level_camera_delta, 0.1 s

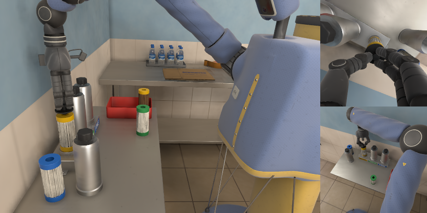R -296 293 702, 0 100 0, 47 0 -88, 4, tips 0 -13 177, 15 14 178, -15 12 178. Base. Camera 511, 2 39 92, 100 -5 0

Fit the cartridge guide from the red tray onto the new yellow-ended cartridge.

R500503501500500500496t500508497i500493497m500495498 B500500500
